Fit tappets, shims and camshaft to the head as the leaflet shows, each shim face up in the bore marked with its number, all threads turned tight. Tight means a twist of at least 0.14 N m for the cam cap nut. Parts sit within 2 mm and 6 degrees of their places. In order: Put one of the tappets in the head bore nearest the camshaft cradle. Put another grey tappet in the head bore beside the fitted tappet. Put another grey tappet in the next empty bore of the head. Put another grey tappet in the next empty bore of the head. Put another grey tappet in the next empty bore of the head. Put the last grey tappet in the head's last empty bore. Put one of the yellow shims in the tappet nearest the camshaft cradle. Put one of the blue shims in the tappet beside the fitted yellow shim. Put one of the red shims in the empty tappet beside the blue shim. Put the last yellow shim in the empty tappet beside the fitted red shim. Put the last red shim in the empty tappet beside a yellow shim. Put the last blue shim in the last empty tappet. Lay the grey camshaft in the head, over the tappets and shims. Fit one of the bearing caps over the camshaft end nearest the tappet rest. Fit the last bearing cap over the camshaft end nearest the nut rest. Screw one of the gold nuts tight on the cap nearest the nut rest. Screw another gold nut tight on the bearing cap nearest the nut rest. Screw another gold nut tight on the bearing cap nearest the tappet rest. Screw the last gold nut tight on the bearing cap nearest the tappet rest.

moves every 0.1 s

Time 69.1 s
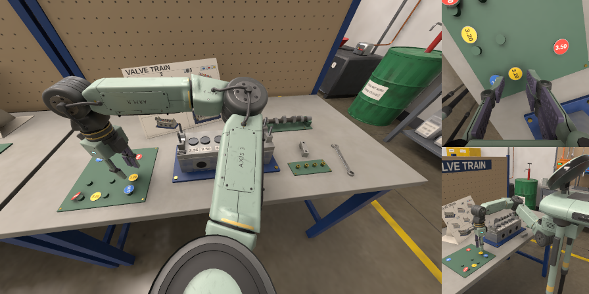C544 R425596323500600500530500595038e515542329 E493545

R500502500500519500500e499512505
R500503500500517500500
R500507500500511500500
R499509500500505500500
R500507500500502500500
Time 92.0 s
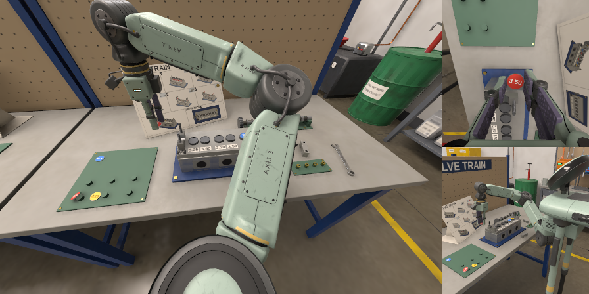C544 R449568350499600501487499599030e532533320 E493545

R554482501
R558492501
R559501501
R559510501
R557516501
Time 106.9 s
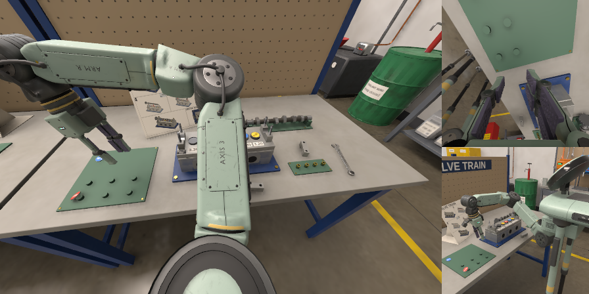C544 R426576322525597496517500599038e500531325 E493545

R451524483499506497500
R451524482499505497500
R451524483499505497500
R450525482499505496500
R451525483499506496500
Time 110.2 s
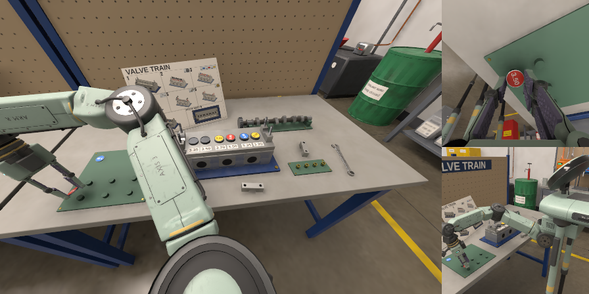C544 R387600307532594489533500594030e459542320 E493545

R538474515501495504500
R544476518501494505500
R546477519501494505500e553493514
R547476519501494505500e554498512
R547476519501494504500e554496507
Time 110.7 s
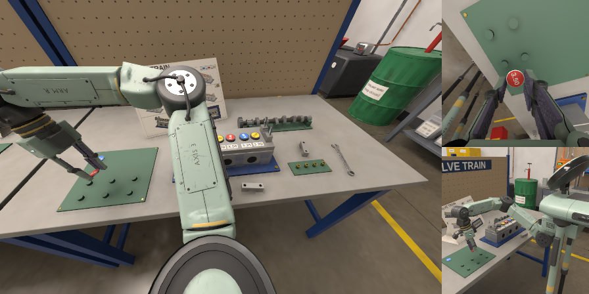C544 R409586316523597495523500597030e485535326 E493545

R547475519501494504500
R547475519501495505500
R547476519501495505500
R547476519500494505500
R546476519500494505500
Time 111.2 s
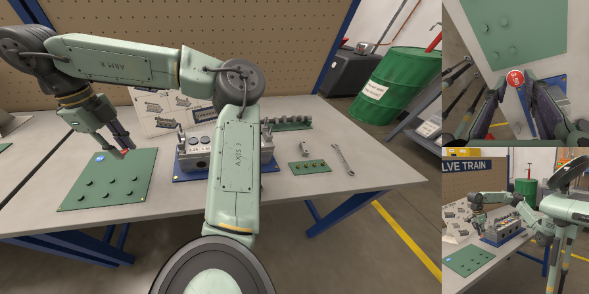C544 R433573325513599499513500599030e513533325 E493545

R547476520500494505500
R547478519501494505500e547502486
R548481519500494505500e546505485
R549484520500494505500
R550489521500494505500
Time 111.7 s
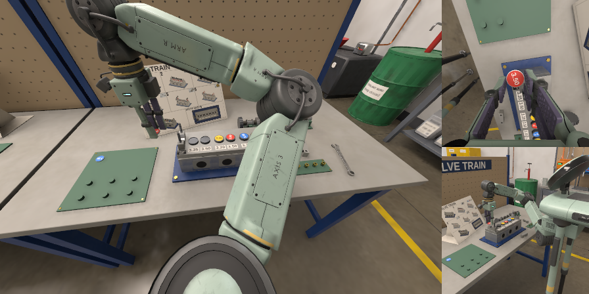C544 R455563334504600500504500600030e537536319 E493545

R551497521500494505500e543514481
R550504520500494505500e544507473
R548514519500494505500e543512473
R543524517500494506500e539514473
R536534514500494506500e535519476
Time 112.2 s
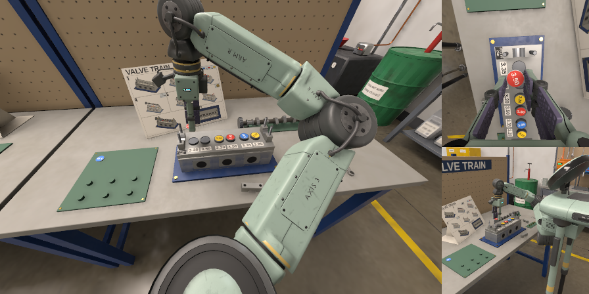C544 R482567345493600500492500600030e559543307 E493545

R527535510500495505500e527512477
R515528506e517508485
R507519503e508505493
R502509501500500500500e503504498
hold
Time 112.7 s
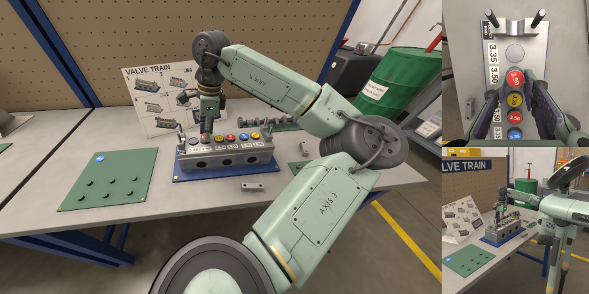C544 R490579348489599499487499599030e567548300 E493545

hold
hold
R499501500
R499503500
R499505500
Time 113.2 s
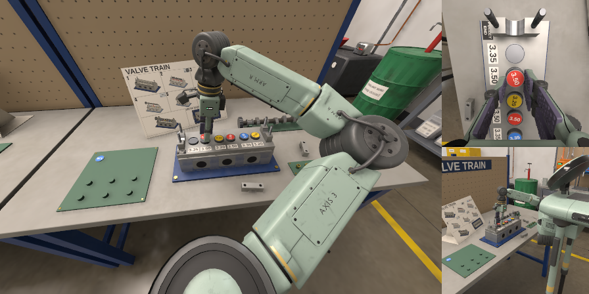C544 R490580348488599499487499599030e567548300 E493545

R500505500
R500505499
R500505500
R500505500
R500500500
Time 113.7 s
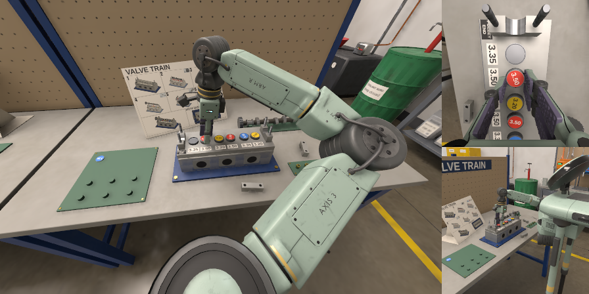C544 R490582348488599499487499599030e568549301 E493545

hold
hold
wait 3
R501500501
R501500501500500500510
R501500501500500500507
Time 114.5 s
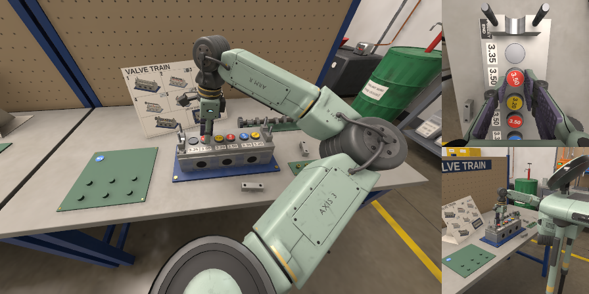C544 R490581348488599499487500599031e568549300 E493545

hold
hold
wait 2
R500493500
R498485500
R491475500
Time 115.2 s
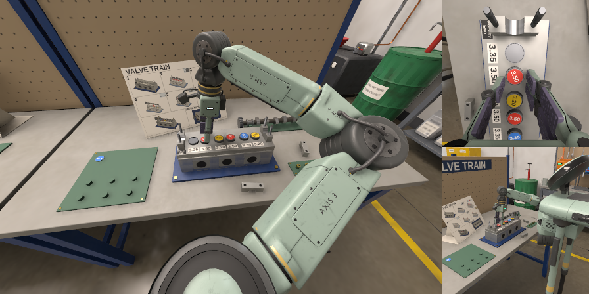C544 R490579349488599499487500599037e567548301 E493545

R483468500500500499500
R471463500
R461465499500500498500
R452474499
R447486499500500498500
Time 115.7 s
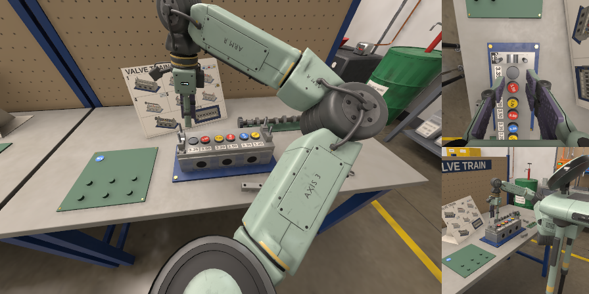C544 R474562348491600499487500599037e553535308 E493545

R444498499
R443506499501500499500e457500528
R445514500501500499500e458507528
R445519500501500499500e457506524
R446523500501500499500
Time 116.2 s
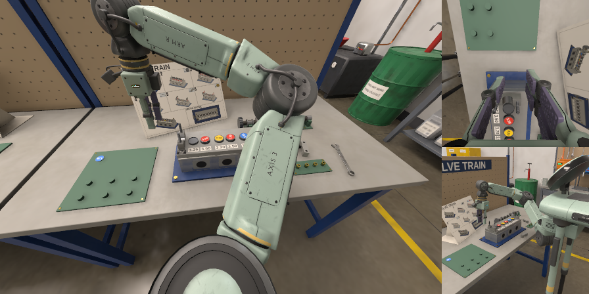C544 R448565348494600499487500599037e530534320 E493545

R448525499501500499500
R449527499e456513519
R448527500500500499500e454521520
R448527500500500499500e452520516
R447528500501500499500
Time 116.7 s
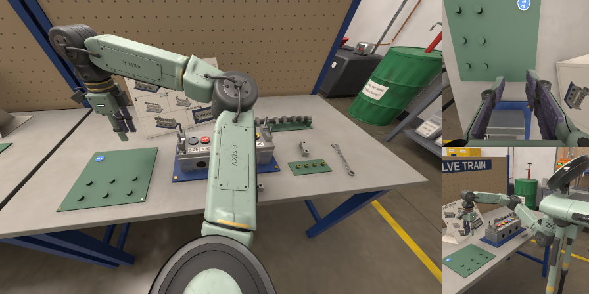C544 R419579347497600499487501599037e506540329 E493545

R448527500
R449526500501500499500
R448527500
R449527499501500499500
R453527500
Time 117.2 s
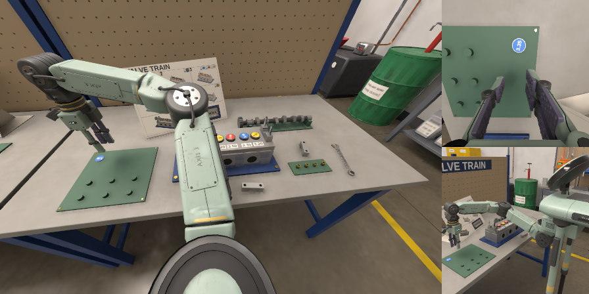C544 R392592347500600499487501599037e480546330 E493545

R461525500501500500500
R475522501
R488518501
R498510502
hold
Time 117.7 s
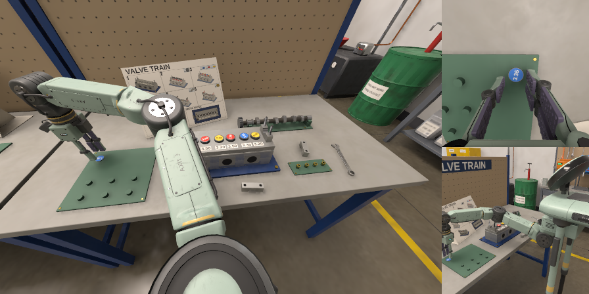C544 R381602347500600500487500599037e468552328 E493545

R500501500500500500500
hold
hold
R500502501500502500500
R499504501500505500500
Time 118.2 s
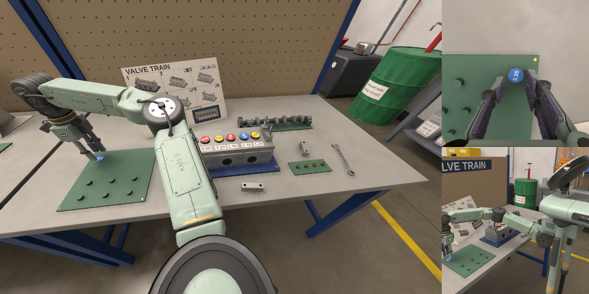C544 R381602347500600500487500599037e468552328 E493545

R498508500500507500500
R498510500500508500500
R499512500
R500512500
R500508500
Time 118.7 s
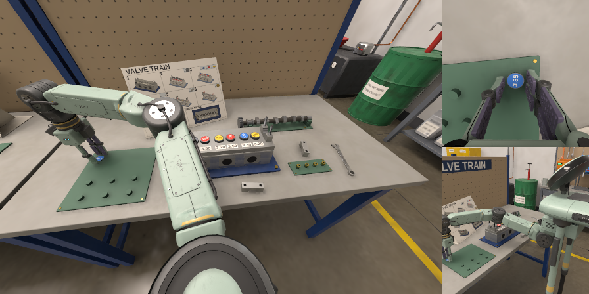C544 R380607347500600500497500600037e468554328 E493545

hold
hold
R500502500500501500490
hold
hold
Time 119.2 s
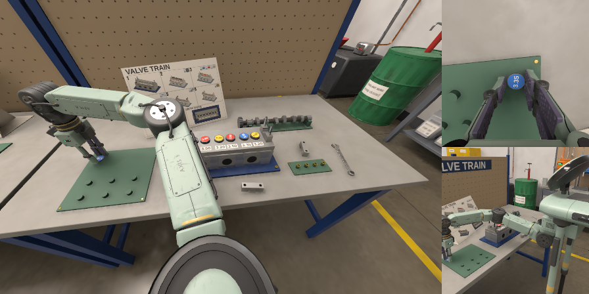C544 R380607347500600500498500600030e468554329 E493545

hold
hold
hold
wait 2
R500494501
R501486501
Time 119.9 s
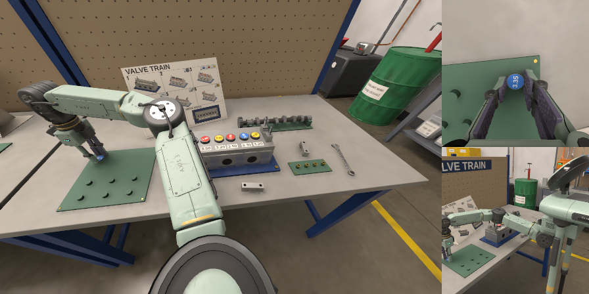C544 R380606347500600500498500600030e468554328 E493545

R505476500
R512471500500499500500
R526470500
R540472500500499500500
R551473500500499500500
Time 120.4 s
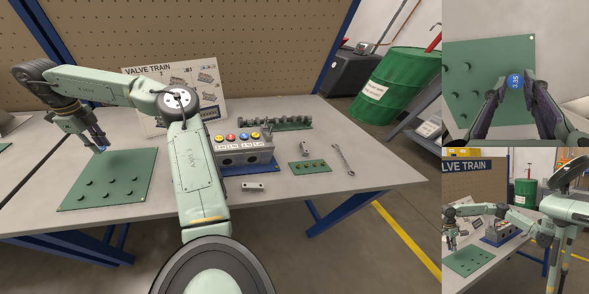C544 R392592347500600501497499600030e478547329 E493545

R553473500500498500500
R553474500
R553474499499498499500
R553474500
R554473500499498499500
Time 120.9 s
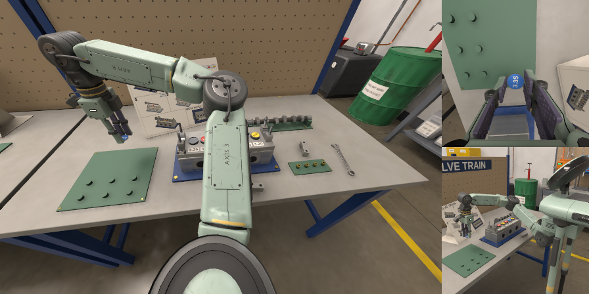C544 R417580347499600501494499600030e504539329 E493545

R554474500
R554474500499498499500
R553474500
R555474500499498499500
R556477500
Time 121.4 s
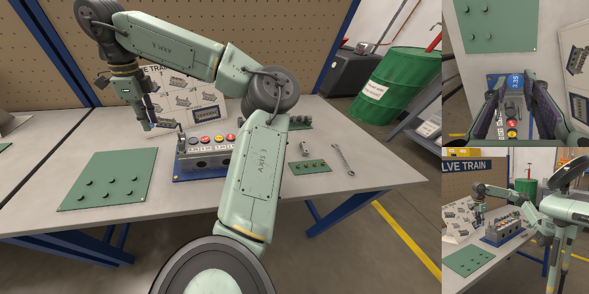C544 R447566347500600501491499600030e526535323 E493545

R557482500499498500500
R558489500
R557497500500498499500
R549511500500498499500
R535524500e531513485
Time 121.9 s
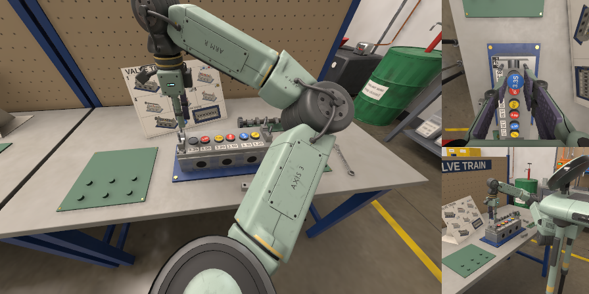C544 R474565347499600501488499599030e548539314 E493545

R521533500499499499500e524507486
R510532500e515506491
R503527500
R501521500
R500511500
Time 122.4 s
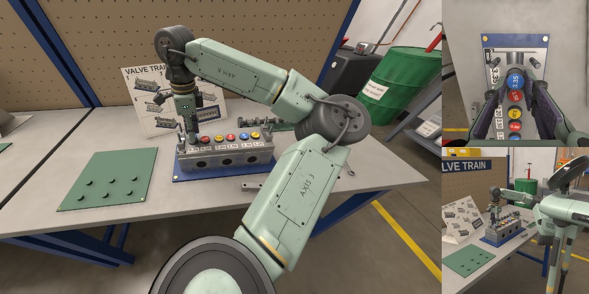C544 R478578347500600500487500599030e556543310 E493545

hold
hold
R500500500
R500502500
R499504499
R499505499
